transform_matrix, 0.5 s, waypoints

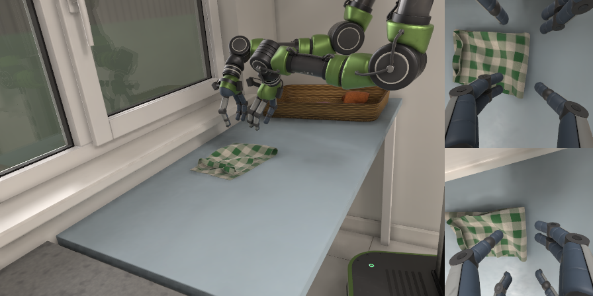R 613 -59 891, 0 0 -100, -38 -92 -1, 52, tips 0 -35 146, 12 34 146, -12 34 146. L 511 -18 890, 34 -6 -94, -38 -92 -8, 52, tips 0 35 146, 12 -34 147, -12 -34 146. Base. Camera 277 1071 1231, 31 -89 -35, -95 -28 -12
right matrix: 0.923 -0.384 0.004 0.613 -0.384 -0.923 0.005 -0.059 0.002 -0.006 -1.000 0.891; gripper: 0.052; thumb: 0.000 -0.035 0.146; index: 0.012 0.034 0.146; middle: -0.012 0.034 0.146
left matrix: 0.858 -0.384 0.340 0.511 -0.387 -0.920 -0.064 -0.018 0.338 -0.077 -0.938 0.890; gripper: 0.052; thumb: 0.000 0.035 0.146; index: 0.012 -0.034 0.147; middle: -0.012 -0.034 0.146
base: 0.000 0.000 0.000

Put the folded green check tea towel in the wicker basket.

right matrix: 0.923 -0.384 0.004 0.616 -0.384 -0.923 0.004 -0.057 0.002 -0.006 -1.000 0.889; thumb: 0.000 -0.036 0.146
left matrix: 0.859 -0.384 0.340 0.514 -0.386 -0.920 -0.065 -0.015 0.337 -0.076 -0.938 0.889; middle: -0.012 -0.034 0.147
